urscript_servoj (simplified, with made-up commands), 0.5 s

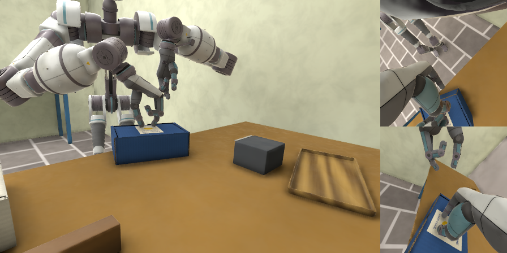R joints 73 23 -52 97 73 -78 -35, 668 68 104, 1 0 -100, -1 100 0, 11, tips 21 35 153, 23 79 155, 8 55 93. L joints 81 54 -57 130 77 -96 -105, 571 183 204, 66 -5 -75, 75 18 64, 22, tips 21 -28 153, 22 -88 154, 9 -54 93. Torso joints 466. Base. Camera 1409 -100 276, -89 40 -24, 40 92 4
right: servoj([1.2680, 0.4061, -0.9086, 1.6874, 1.2779, -1.3616, -0.6176])
right: rq_move(231)
right: set_thumb([0.021, 0.035, 0.153])
right: set_index([0.023, 0.079, 0.155])
right: set_middle([0.008, 0.055, 0.093])
left: servoj([1.4151, 0.9453, -1.0008, 2.2771, 1.3471, -1.6696, -1.8268])
left: rq_move(207)
left: set_thumb([0.021, -0.028, 0.153])
left: set_index([0.022, -0.088, 0.154])
left: set_middle([0.009, -0.054, 0.093])
set_torso([0.466])
set_base([0.000, 0.000, 0.0000])

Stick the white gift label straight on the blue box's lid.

right: servoj([1.2953, 0.5045, -0.8647, 1.7723, 1.3624, -1.4168, -0.6057])
right: rq_move(205)
right: set_thumb([0.021, 0.028, 0.153])
right: set_index([0.022, 0.089, 0.155])
right: set_middle([0.008, 0.054, 0.093])
left: servoj([1.4179, 0.9436, -1.0000, 2.2773, 1.3482, -1.6720, -1.8252])
left: rq_move(206)
set_base([0.000, 0.000, -0.0002])
